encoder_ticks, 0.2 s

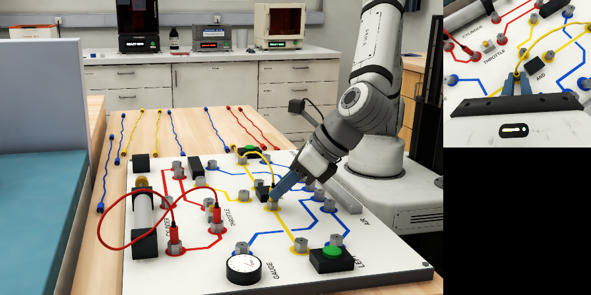R joints -56 23 111 -51 56 121, 452 330 60, 55 -33 -77, -51 -86 0, 12. Torso joints 393. Base. Camera 701 1074 402, -18 -93 -31, -98 19 0
1408,2315,3314,1468,2680,3420,12,393,0,0,2048

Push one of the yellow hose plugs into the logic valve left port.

1408,2316,3313,1468,2680,3420,22,393,0,0,2048
